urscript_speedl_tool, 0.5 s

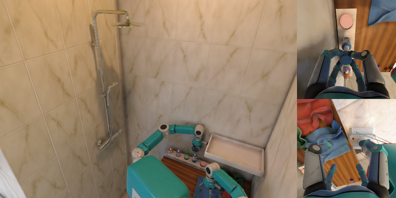R 401 1170 802, 0 100 0, -99 0 12, 81, tips 0 -47 123, 47 0 123, 0 47 123, -47 0 123. L 410 1174 1192, 1 100 0, 27 0 -96, 22, tips 0 15 122, 18 0 122, 0 -20 122, -17 0 123. Base. Camera 1357, 0 49 87, 100 0 0

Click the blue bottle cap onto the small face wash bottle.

speedl(in_tool([0.000, 0.000, 0.000, 0.00, 0.00, 0.00]), a=5) # right
rq_move(90) # right
set_thumb([0.000, 0.000, 0.000]) # right
set_index([0.000, 0.000, 0.000]) # right
set_middle([0.000, 0.000, 0.000]) # right
set_ring([0.000, 0.000, 0.000]) # right
speedl(in_tool([0.000, 0.002, 0.016, 0.00, 0.00, 0.00]), a=5) # left
rq_move(241) # left
set_thumb([0.000, 0.000, 0.000]) # left
set_index([0.000, 0.000, 0.000]) # left
set_middle([0.000, 0.000, 0.000]) # left
set_ring([0.000, 0.000, 0.000]) # left
set_base([0.000, 0.000, 0.000])
